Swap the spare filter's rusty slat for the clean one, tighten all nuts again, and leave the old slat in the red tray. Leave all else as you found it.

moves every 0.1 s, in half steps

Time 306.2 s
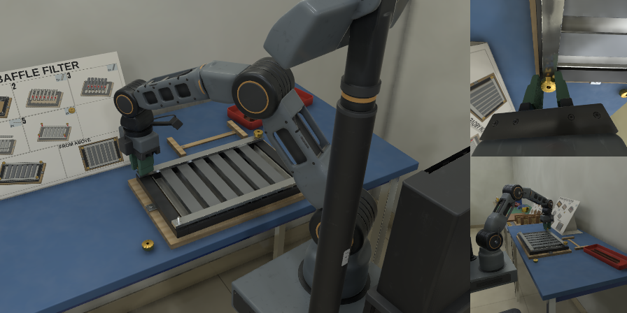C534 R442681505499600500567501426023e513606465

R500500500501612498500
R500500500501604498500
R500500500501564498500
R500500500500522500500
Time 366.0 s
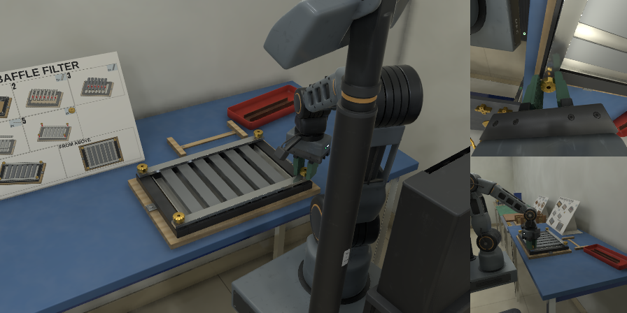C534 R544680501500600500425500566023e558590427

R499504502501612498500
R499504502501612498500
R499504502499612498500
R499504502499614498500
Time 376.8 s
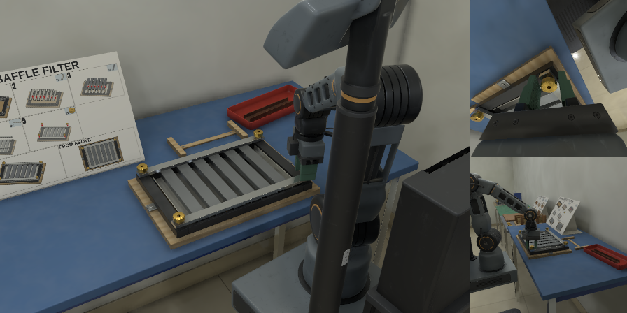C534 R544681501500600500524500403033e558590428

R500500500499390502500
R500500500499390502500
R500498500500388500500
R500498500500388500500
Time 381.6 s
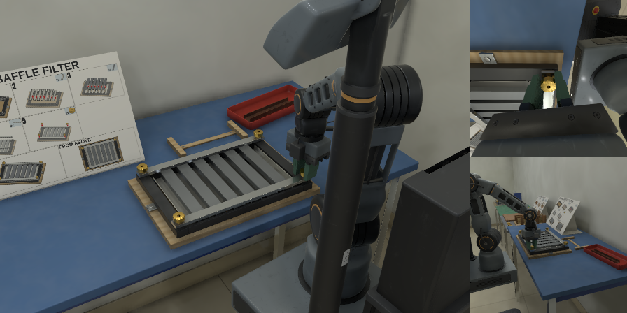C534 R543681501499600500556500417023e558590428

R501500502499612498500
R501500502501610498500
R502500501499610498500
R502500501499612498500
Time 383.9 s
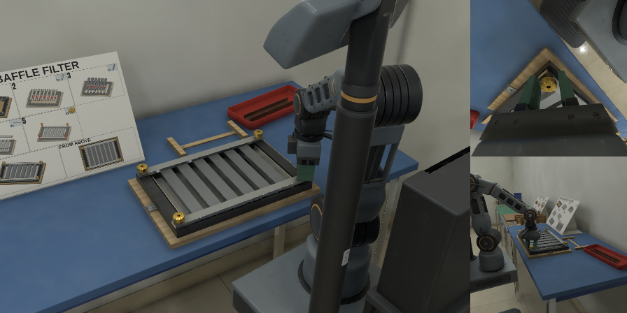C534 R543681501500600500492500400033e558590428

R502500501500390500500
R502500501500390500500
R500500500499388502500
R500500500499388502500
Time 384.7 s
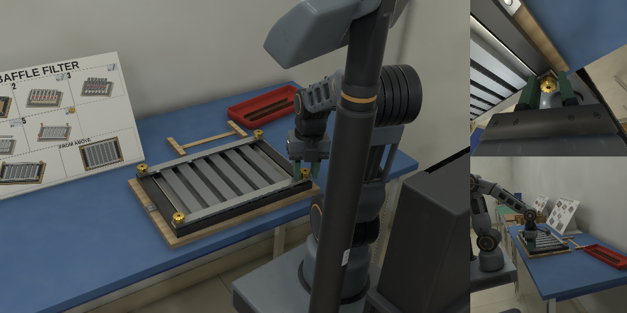C534 R544681501500600500600500504033e558590428

R500500500500390500500
R500500500500388500500
R500500500500388500500
R500500500500388500500
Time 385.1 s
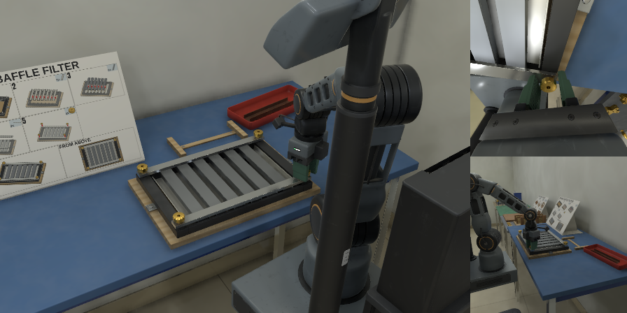C534 R544681501500600500555500584033e558590428

R500500500499388502500
R500500500499390502500
R500500500500390500500
R500498500500388500500
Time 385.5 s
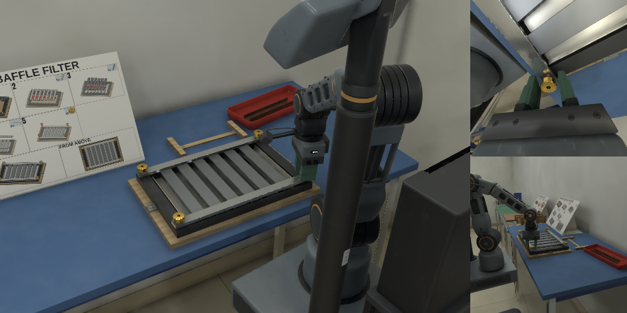C534 R544681501500600500484500599033e558590428

R500498500499388502500
R500500500499388502500
R500500500499388502500
R500500500500390500500
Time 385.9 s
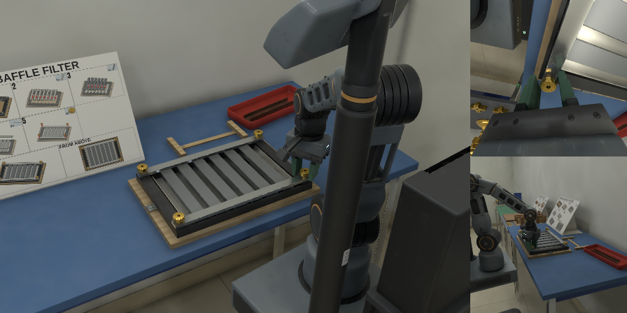C534 R543681501500600500415500553033e558590428

R500500500502398501467
R500500500499436502500
R500500500500478500500
R499500502500496500500
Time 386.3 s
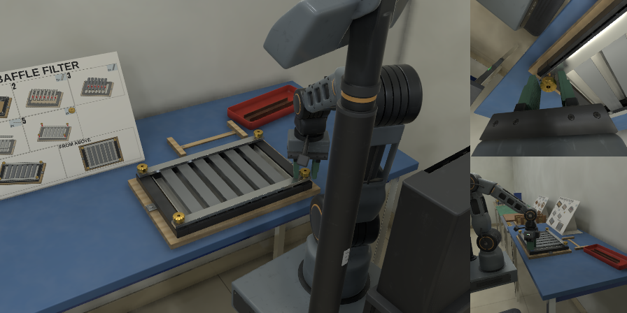C534 R543681501500600500400500506030e558590428

R500500500
hold
hold
hold
R500500500500508500500
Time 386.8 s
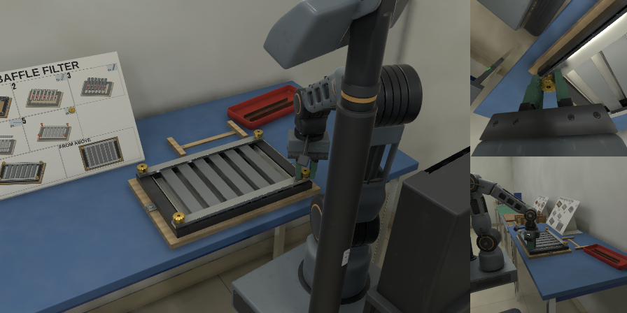C534 R544681501500600500400500506023e558590428

R500500500500548500500
R500500500500590500500
R500500500501608498500
R500500500501610498500
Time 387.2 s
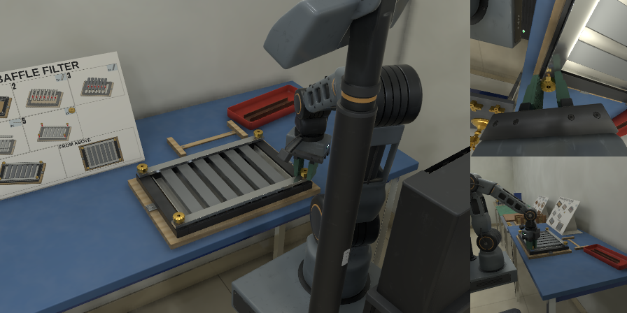C534 R544681501500600500413500550023e558590428

R500500500501612498500
R500500500499612498500
R500500500499610498500
R500500500499610498500
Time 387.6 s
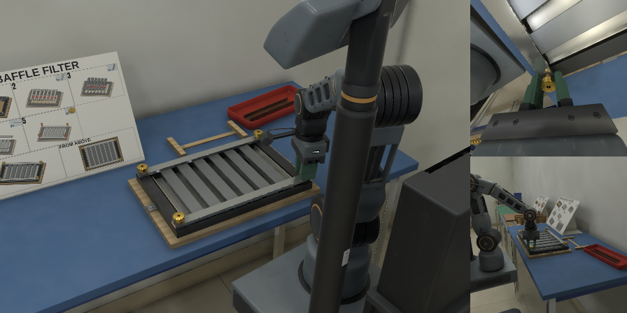C534 R544681501499600500489500599023e558590427

R500500500499612498500
R499500502499612498500
R499500502499612498500
R499500502498612499500
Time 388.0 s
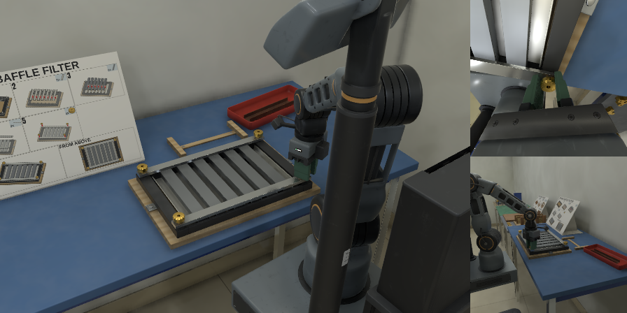C534 R544681501500600500568500574023e558590428

R499500502500612500500
R499500502501612498500
R499500502501612498500
R499500502501612498500
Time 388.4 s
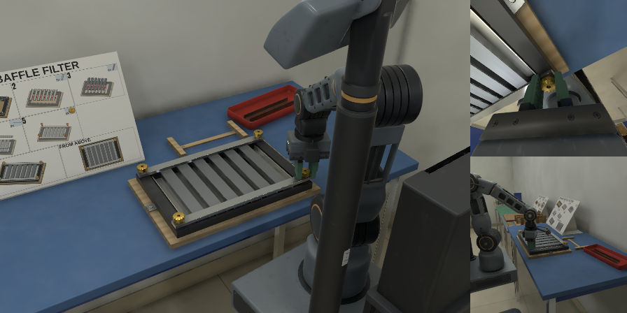C534 R544681501500600500600500498023e558590428

R499500502501612498500
R499500502501610498500
R499500502499610498500
R499500502499612498500
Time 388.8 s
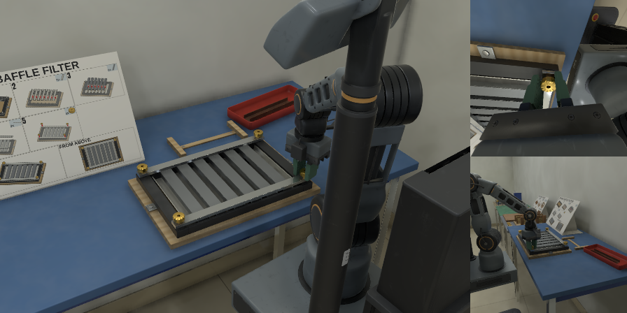C534 R543681501500600500565500424023e558590428

R499500502501612498500
R500500500501612498500
R500500500499612498500
R500500500499612498500
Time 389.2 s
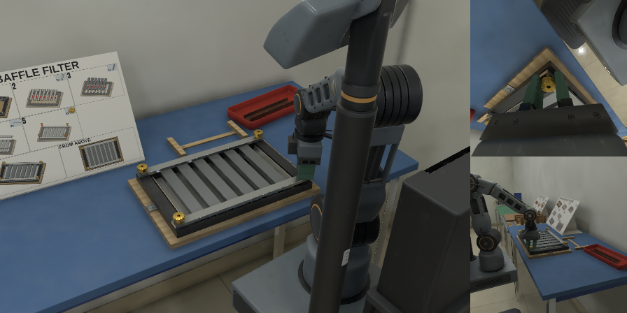C534 R543681501499600500497500400023e558590428

R500500500499612498500
R500500500501604498500
R500500500500564500500
R500500500500522500500
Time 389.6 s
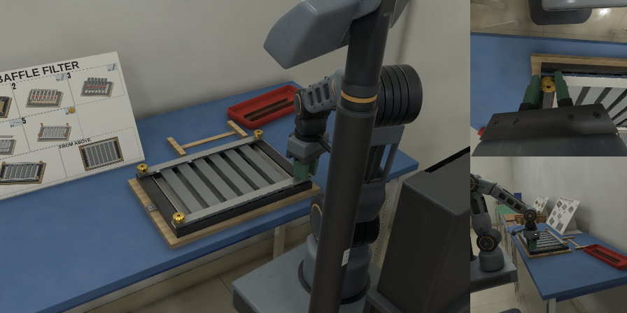C534 R543681501500600500426500433023e558590428

hold
hold
R500500500500500500510
hold
hold
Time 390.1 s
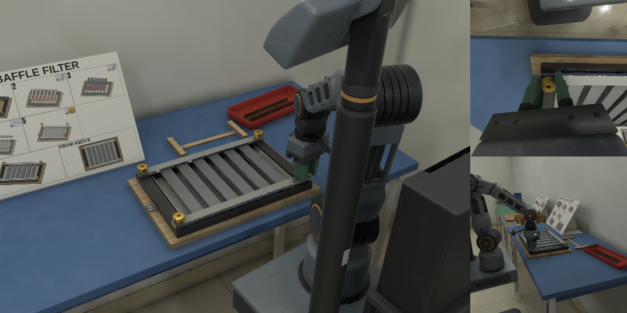C534 R543681501500600500425500434028e558590428

hold
R500500500500492500500
R500500500500452500500
R500500500500408500500
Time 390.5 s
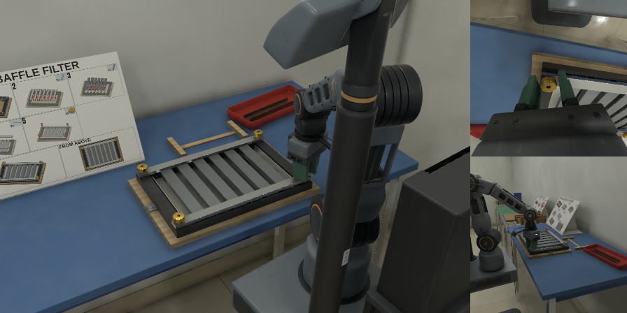C534 R543681501500600500444500417033e558590428

R500500500500388500500
R500500500500386500500
R500500500499386502500
R500500500499386502500
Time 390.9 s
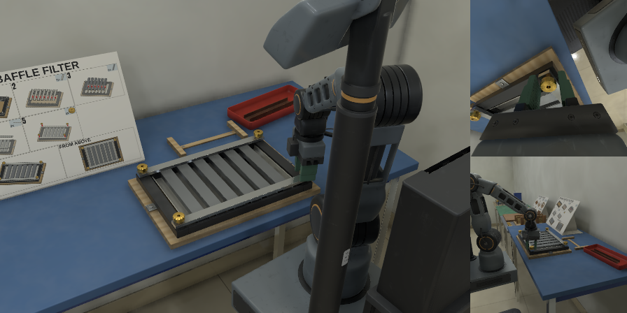C534 R543681501500600500516500401033e558590428

R500500500500384500500
R500500500500384500500
R500500500499386502500
R501500502499386502500
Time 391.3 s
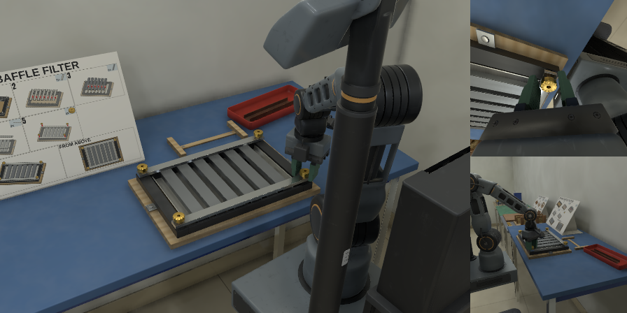C534 R543681501500600500591500458033e558590428

R501500502500384500500
R500500500500384500500
R498500499500386500500
R500500500499386502500
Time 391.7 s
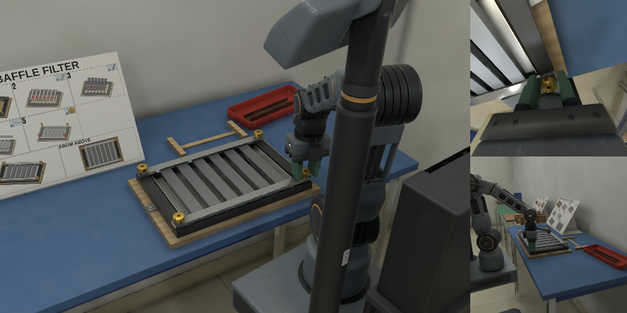C534 R543681501500600500590500543033e558590428

R500500500499384502500
R500500500500384500500
R500500500500386500500
R500500500500394500467
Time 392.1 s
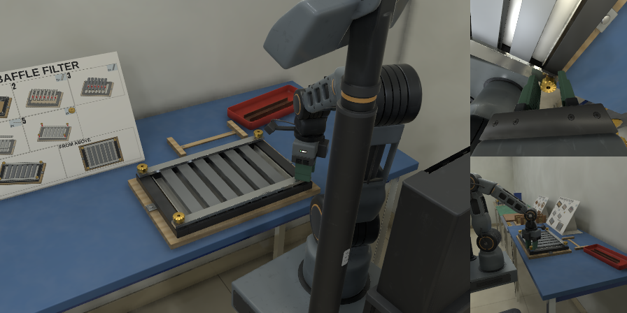C534 R543681501500600500526500597033e558590428

R500500500500434500500
R500500500500476500500
hold
hold
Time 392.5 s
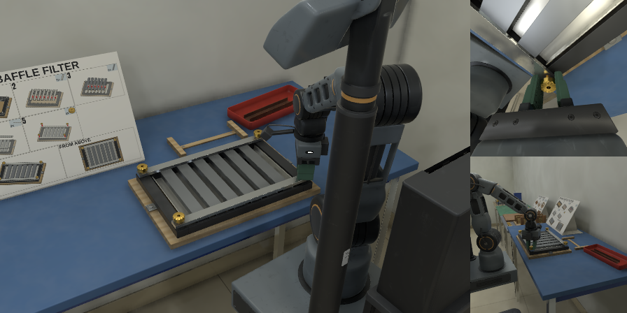C534 R543681501500600500506500600023e558590428

hold
R502500501500508500500
R502500501500550500500
R500500500500594500500
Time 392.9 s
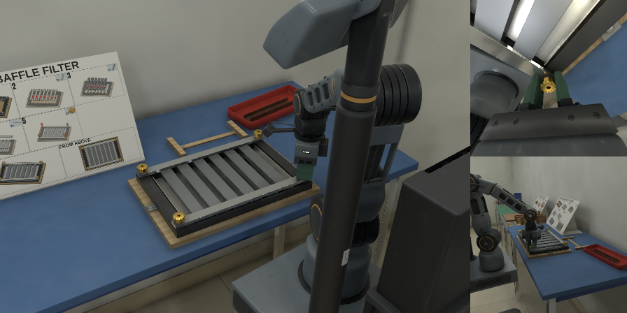C534 R543681501500600500531500595023e558590428

R500500500500614500500
R500500500501616498500
R500500500501616498500
R500500500501616498500
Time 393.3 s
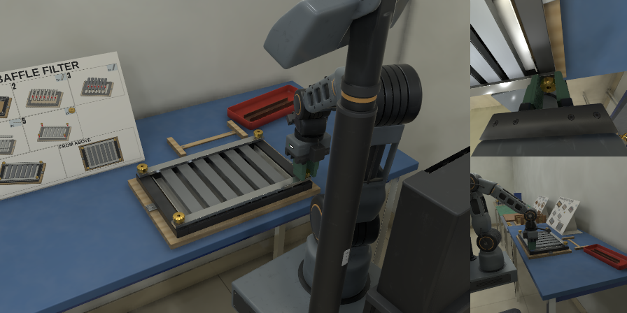C534 R543681501500600500593500536023e558590428

R500500500501616498500
R500500500501616498500
R500500500499618498500
R500500500499618498500
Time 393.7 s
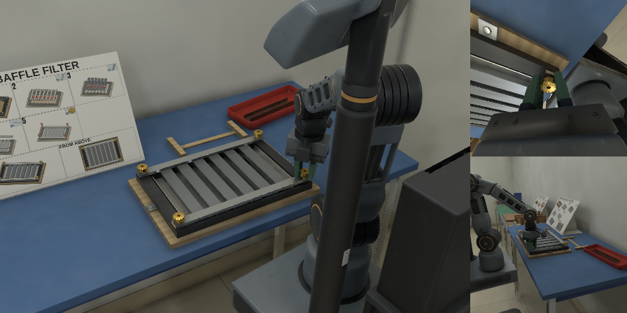C534 R544681501499600500587501451023e558590428

R500500500499616498500
R500500500499616498500
R500500500499616498500
R500500500499616498500
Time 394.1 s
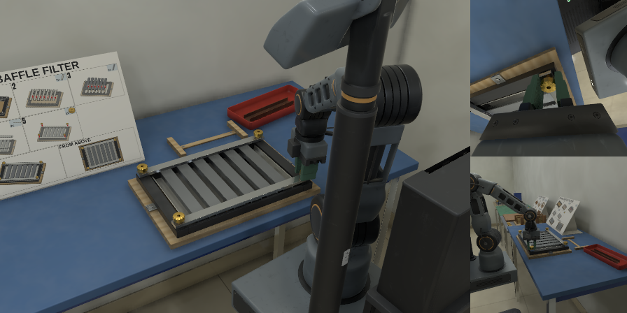C534 R544681501499600500518500402023e558590428

R500500500499616498500
R500500500499612498500
R499500502499590498500
R499500502499564498500
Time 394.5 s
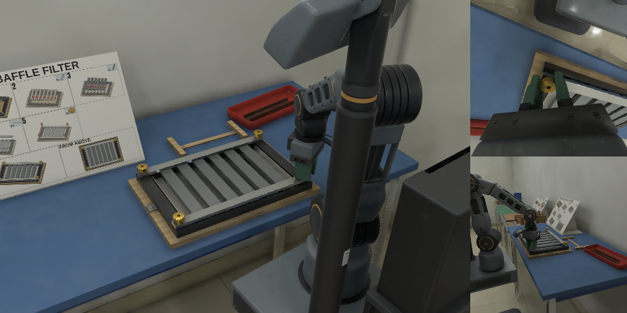C534 R544681501500600500447500415023e558590428

R499500502500536500500
hold
hold
R499500502500502500517
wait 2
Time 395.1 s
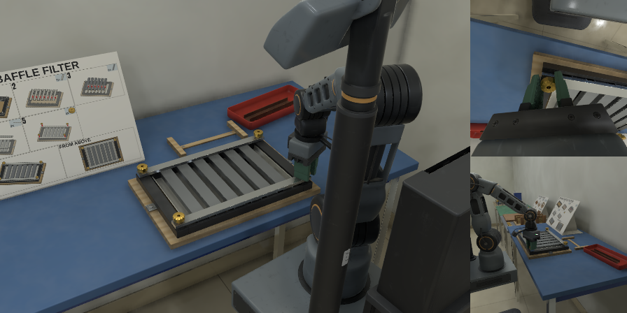C534 R544681501500600500440500420023e558590428

hold
hold
hold
R500496500
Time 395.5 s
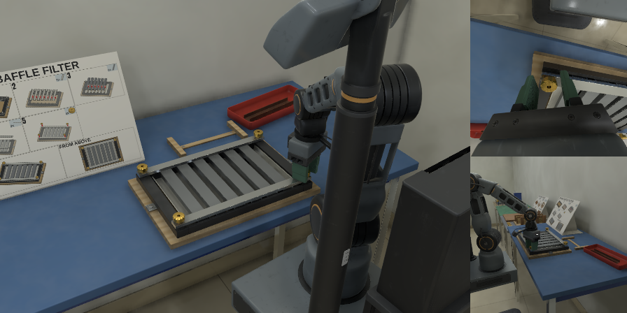C534 R544681501500600500439500421040e558590428

R500482500
R500464500500500500540
R500438500500500500540
R500420500500494500540
